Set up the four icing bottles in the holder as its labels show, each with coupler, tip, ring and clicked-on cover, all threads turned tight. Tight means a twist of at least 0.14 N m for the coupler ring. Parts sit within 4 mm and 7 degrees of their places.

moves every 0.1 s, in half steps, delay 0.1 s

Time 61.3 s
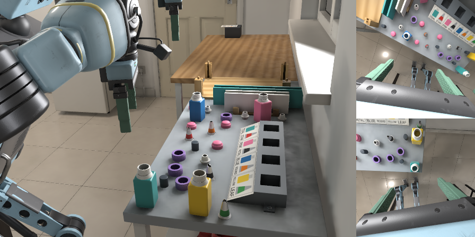C524 R472574418500600500502500400110e445533347 L498551517500600500501500400110e446517569

hold
R500494500e510516501 L500494500e514520503
R498478500e522534505 L498478500e532542502
R500464502e527534512 L500462500e538542494
R500458502e523522515 L500458500e523508491
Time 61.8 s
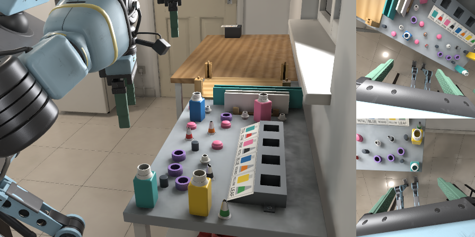C524 R472570417500600500502500400110e447536347 L498547517500600500501500400110e449521569

R500462500e519516515 L500464500e504478494
R500478500e517524515 L500478500e498478498
Re513528513
R502502500 L502502500
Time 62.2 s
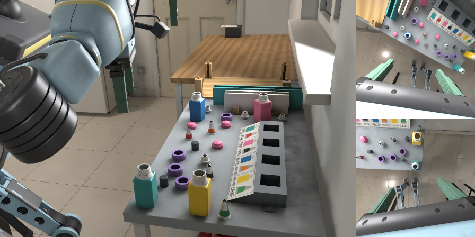C524 R472563418500600500501500400110e452541351 L498541517500600500502500400110e451520568

hold
hold
hold
B502499498
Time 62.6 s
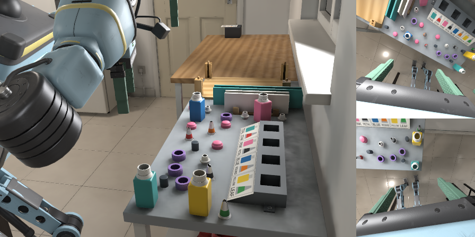C524 R472564418500600500501500400110e452543352 L498541517500600500502500400110e451520568

B511494488
B525487473
B537480459
B545475450
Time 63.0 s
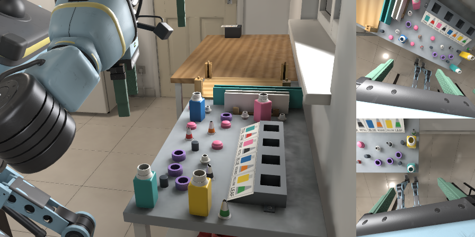C524 R475563409501600500496500400110e453543346 L506541507501600500496500400110e460520562

B548473446
B546475448
B539479457
B528485470
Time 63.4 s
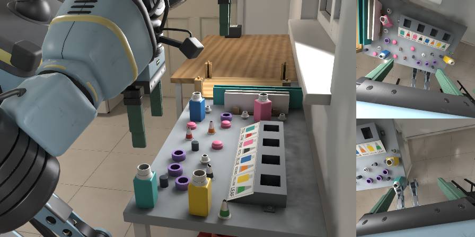C524 R487564380500600500480500402110e453543323 L533541472500600501480501402110e494520535

B513493485
hold
hold
hold
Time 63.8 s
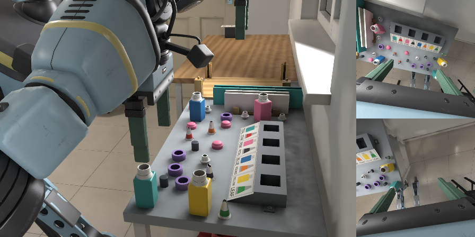C524 R488564373500600500476500403110e453543314 L538541462500600501476501403110e506520523

hold
hold
hold
hold
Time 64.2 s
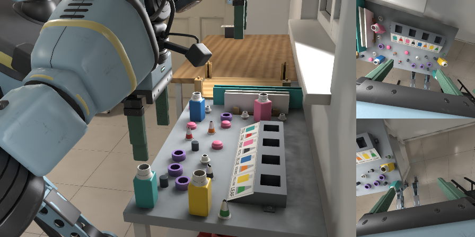C524 R488564373500600500476500403110e452543314 L538541463500600500476500403110e506520524

E504502
E524509
E554521
E582531
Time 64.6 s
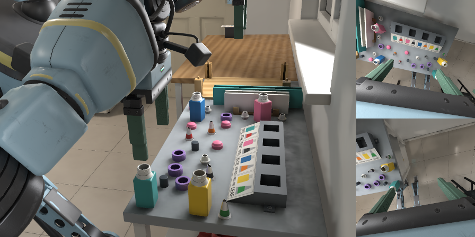C524 R488564373500600500476500403110e452543314 L538541463500600500476500403110e506520523

E595536
E586533
E558522
hold
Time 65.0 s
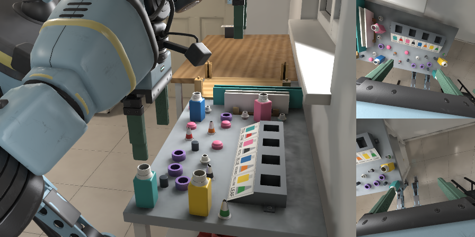C524 R488564373500600500476500403110e452543314 L538541463500600500476500403110e506520523

hold
hold
hold
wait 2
R481500482e469486478 L495514517500502500500e492502525
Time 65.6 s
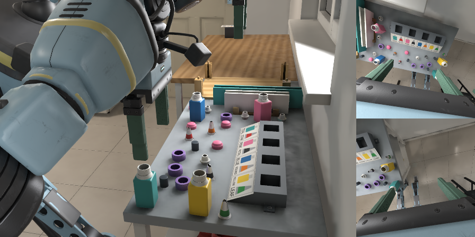C524 R488564373500600500476500403110e452543314 L538541463500600500476500403110e506520523

R458500458e436470457 L488532538498504499500e484502554
R437498439e402466445 L480546559498504499500e472504577
R424498429e381468445 L476556570500506500500e469514582
R420500425e377486452 L475564574500508500500
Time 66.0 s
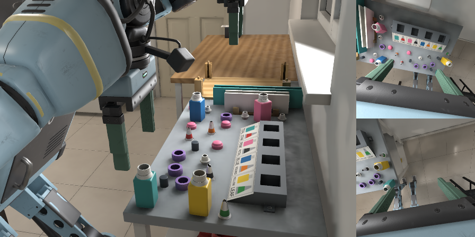C524 R480564365501600500476500403110e440538306 L535547470500600500474500403110e502520534

R427500432e390504464 L475564574499508502500
R445500448 L477562577499506502500
R464498466 L477562577500506500500
R482500484 L477564575500508500500
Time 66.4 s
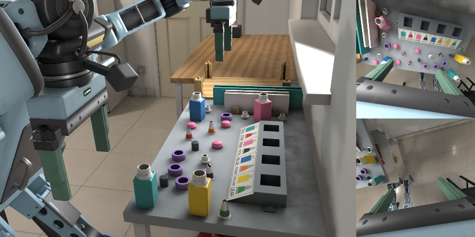C524 R465564351501600500476501403110e416538298 L530561486500600499469499405110e495529551

R495500494 L477564575502508501500
L477562577502508501500
L475562576500508500500
L475562574500506500500
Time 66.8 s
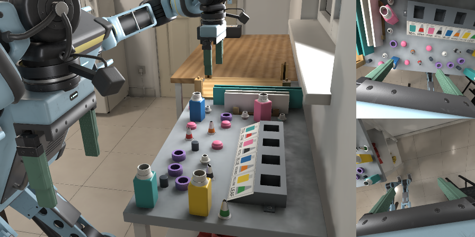C524 R462564349501600500476500403110e413538297 L525575503500600500463500407110e484538566

L477564575500506500460
L477564575500508500460
L475562574500508500460
L476560572500506500472
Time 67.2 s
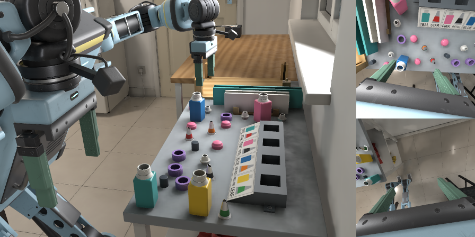C524 R462564349500600500476500403110e413538298 L519589519500600499458500409090e468545576

L480556567502506501500
L485542550
L491526531500502500500
L495512515
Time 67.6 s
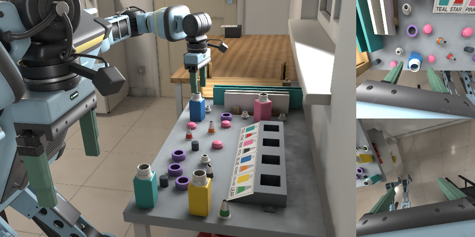C524 R462564349500600500476500403110e413538298 L514601533500600500454500411062e455549582

hold
hold
hold
L496498493
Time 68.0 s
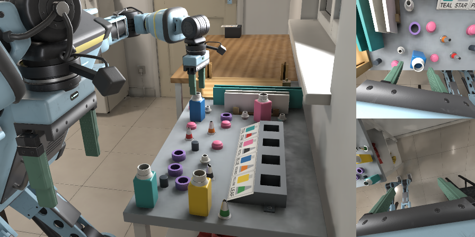C524 R462564349500600500476500403110e413538298 L514602535500600500454500411062e453549582

L493502488500498500500
L494524492
L499546498
L500554500
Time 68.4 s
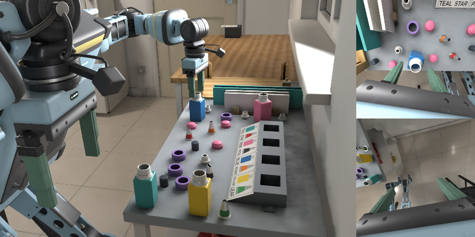C524 R462564349500600500476500403110e413538298 L513606534500600500454500411062e453549582

L500552500
L500538500
L500522500
hold
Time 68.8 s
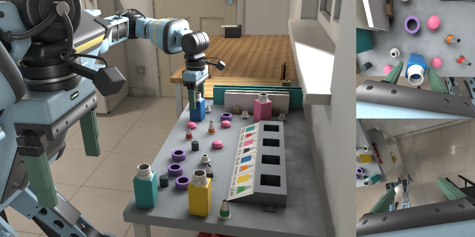C524 R462564349500600500476500403110e413538298 L513615534500600500455500411062e454550582

L500502500
hold
hold
L500500500500500500477
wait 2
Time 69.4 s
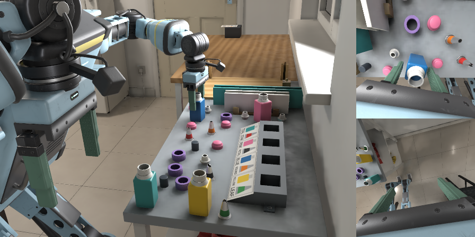C524 R462564349500600500476500403110e413538298 L513616534500600500454500411056e454550582

hold
hold
L500500500500500500494
L501484496500498500500
L502458492500496500500
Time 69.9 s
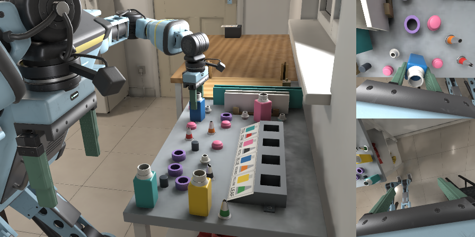C524 R462564349500600500476500403110e413538298 L513616534500600500455500411043e454550582

L513440472500496500500
L528438442500496500500
L542448419500494500500e585484468
L546464405500494500500e596478454
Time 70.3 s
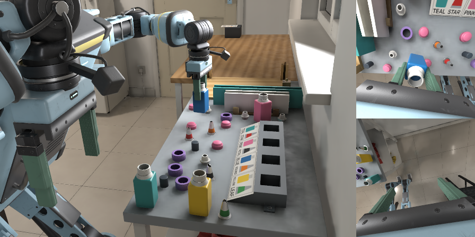C524 R462564349500600500476500403110e413538298 L517604525500600500458500409043e460549580

L547478401500494500500e599478444
L547490399500494500500
L547490399500494500500
L547492399498494499500
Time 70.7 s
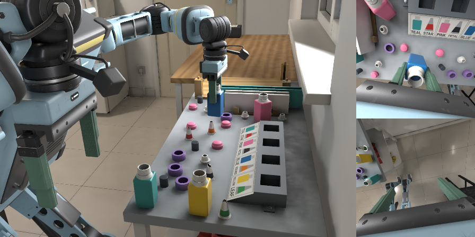C524 R462564349500600500476500403110e413538298 L528600503500600500462500407043e481545568

L548494398498494499500
L548494398500494500500e571488411
L547494399501494498500e561486410
L549492402501494498500e554490406
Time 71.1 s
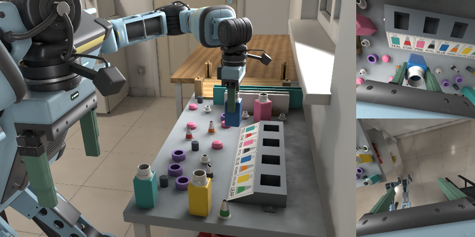C524 R462564349500600500476500403110e413539298 L538599481499600500467500406043e499543550

L549494400498494499500e546492403
L547502399498494499500
L547508401499494498500
L545520407501494498500
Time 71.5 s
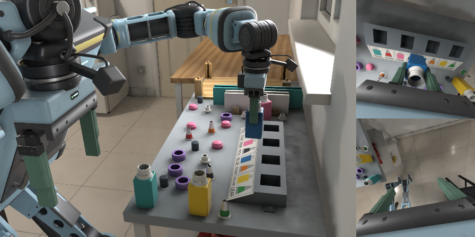C524 R462564349500600500476500403110e413538298 L549598459500600500471500404043e509541528

L537526426500494500500
L522532456
L509526484
L502512499
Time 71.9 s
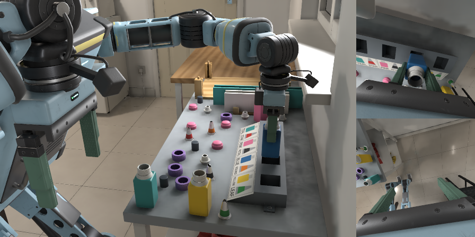C524 R463564348500600500476500403110e413538298 L556604445499600500474500403043e513545510

hold
hold
L500504500
L498510501
L498516501
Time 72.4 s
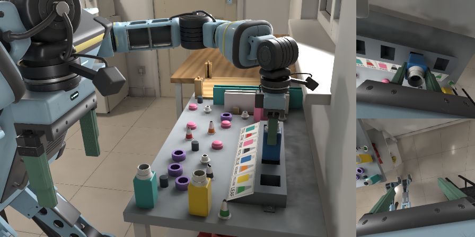C524 R462564349500600500476500403110e413538298 L556605445500600500474500403043e513546509

L500520500
L500524500
L498526499500500500500
L500522500
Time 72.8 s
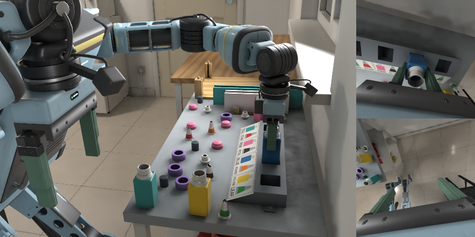C524 R462564349500600500476500403110e413538298 L556610445500600500474500403043e513548509

L499516502e500500500
L500512500
L500506500
L500504500
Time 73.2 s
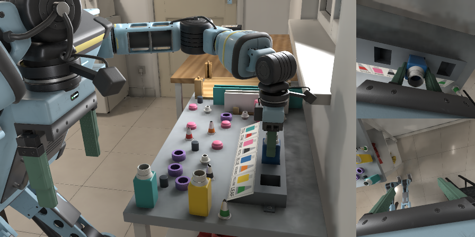C524 R462564349500600500476500403110e413538298 L556614445500600500474500403043e513549509

hold
hold
hold
L498500499500500500512
hold
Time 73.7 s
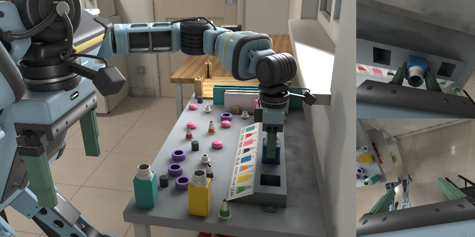C524 R462564349500600500476500403110e413538298 L556614445500600500474500403043e513550509

hold
hold
L500486500
L500464500
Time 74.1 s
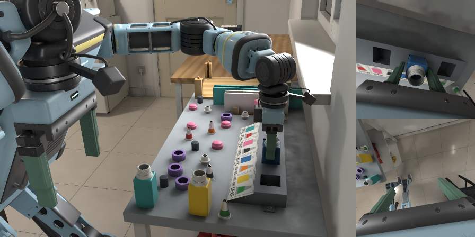C524 R462564349500600500476500403110e413538298 L555614445500600500474500403055e513550509

L494440494500502500500
L479422485500504500500
L461426471500504500507
L441446455500504500500e498464487
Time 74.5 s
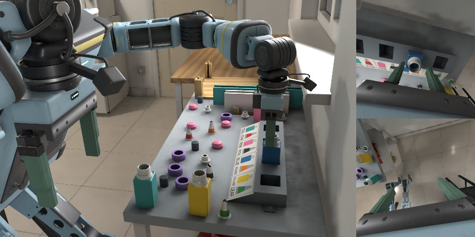C524 R462564349500600500476500403110e413538298 L554603444500600500473500404055e513544509

L427470444
L422488441502504501500
L418500439
L420504440500502500500
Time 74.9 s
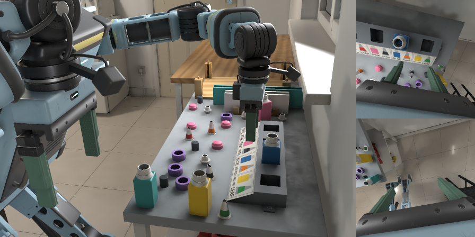C524 R462564349500600500476500403110e413538298 L539595432500600500470500405062e513539505

L420510440499504502500e499498456
L420512440499504502500e498498453
L422516441500504500500e496502451
L425520444500504500500e495510448
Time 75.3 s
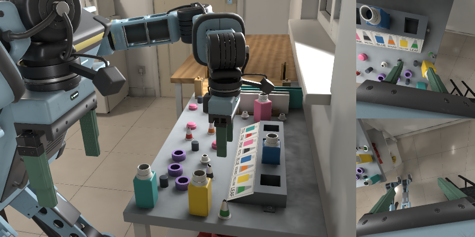C524 R462564349500600500476500403110e413538298 L521596419500600500468500405062e513539495

L441520455e494510456
L463522472e496512472
L481520488e498506487
Le499502496
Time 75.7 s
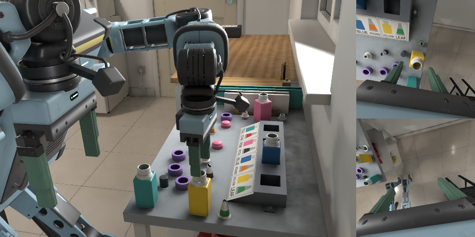C524 R462564349500600500476500403110e413538298 L508601410500600500466501406062e512541486

hold
hold
hold
L500500500500502500500
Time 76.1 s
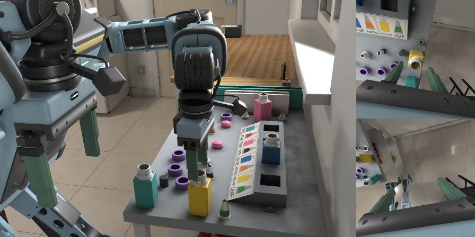C524 R462564349500600500476500403110e413538298 L508602409500600500466500406062e512541485

L501504498
L502524499500496500500
L504546501500492500500
L502554501500494500500
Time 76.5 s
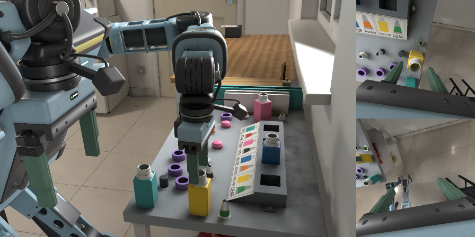C524 R462564349500600500476500403110e413538298 L508605409500600500468500405062e512543485

L502550501
L500536500
L500522500
L500510500
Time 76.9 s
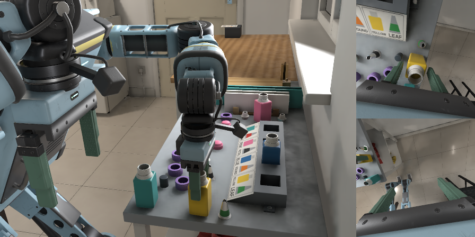C524 R462564349500600500476500403110e413538298 L508615409500600500469500405062e512549485

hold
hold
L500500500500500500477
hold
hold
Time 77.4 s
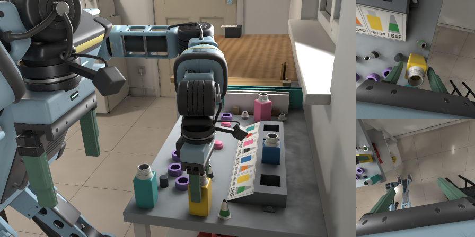C524 R462564349500600500476500403110e413538298 L508616409500600500469500405060e512550485

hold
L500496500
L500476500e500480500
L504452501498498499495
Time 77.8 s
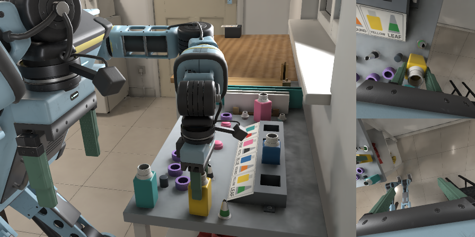C524 R462564349500600500476500403110e413538298 L508616409500600500469500405043e512549485

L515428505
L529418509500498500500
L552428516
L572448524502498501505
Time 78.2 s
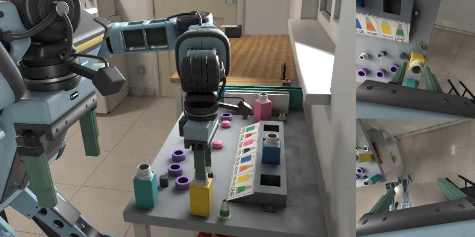C524 R462564349500600500476500403110e413538298 L511601410501600499470500404044e512542487

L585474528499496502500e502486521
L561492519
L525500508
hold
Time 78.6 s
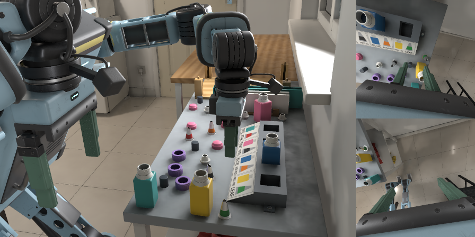C524 R462564349500600500476500403110e413538298 L527594415499600499472499404039e512539491

hold
L477510493500502500523
L454518486
L434526478500504500500
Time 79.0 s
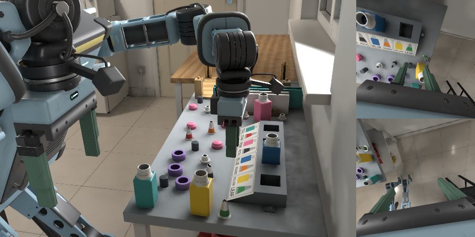C524 R462564349500600500476500403110e413538298 L525595415500600499472499404046e512539491

L424532475500506500500
L437526479
L460516488
L483508495
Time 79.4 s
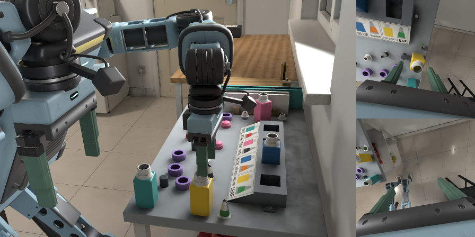C524 R462564349500600500476500403110e413538298 L511601410500600499469499405062e512542487

L494502498
hold
L500500500
L500504500
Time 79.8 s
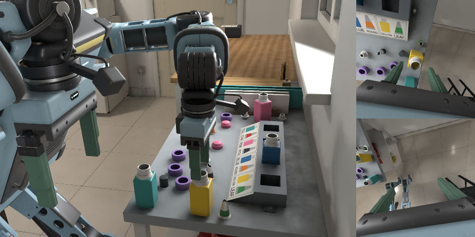C524 R462564349500600500476500403110e413538298 L509602409500600499469499405062e512542486

L500524500500502500500e500504500
L500546500
L501554498500502500500
L501550498
